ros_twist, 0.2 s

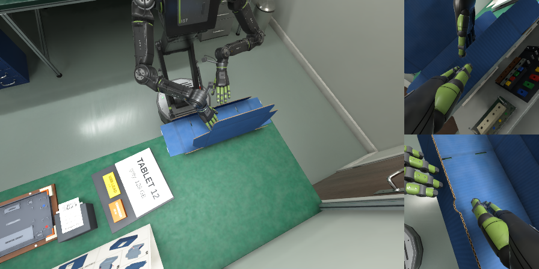R 482 -74 839, -45 -12 -88, 67 61 -42, 30, tips 55 104 74, 27 143 97, 4 154 102, -18 145 98, -39 123 85. L 371 70 821, 22 -7 -97, -93 29 -23, 28, tips 56 -104 74, 26 -145 95, 6 -148 107, -16 -145 97, -40 -123 85. Base. Camera 918 -349 1740, -32 23 -92, 37 92 10

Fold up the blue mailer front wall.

right_twist: {linear: {x: 0.001, y: -0.002, z: -0.001}, angular: {x: 0.00, y: 0.00, z: 0.00}}
right_gripper: {position: 0.026}
right_thumb: {thumb_x: 0.000, thumb_y: 0.000, thumb_z: 0.000}
right_index: {index_x: 0.000, index_y: 0.000, index_z: 0.000}
right_middle: {middle_x: 0.000, middle_y: 0.001, middle_z: -0.006}
right_ring: {ring_x: 0.000, ring_y: 0.000, ring_z: 0.000}
right_little: {little_x: 0.000, little_y: 0.000, little_z: 0.000}
left_twist: {linear: {x: 0.112, y: 0.002, z: 0.004}, angular: {x: 0.16, y: 0.55, z: 0.02}}
left_gripper: {position: 0.032}
left_thumb: {thumb_x: 0.000, thumb_y: 0.000, thumb_z: 0.000}
left_index: {index_x: 0.000, index_y: 0.000, index_z: 0.000}
left_middle: {middle_x: -0.004, middle_y: -0.015, middle_z: -0.017}
left_ring: {ring_x: -0.002, ring_y: 0.005, ring_z: 0.005}
left_little: {little_x: 0.000, little_y: 0.000, little_z: 0.000}
cmd_vel: {linear: {x: 0.000, y: 0.000}, angular: {z: 0.00}}
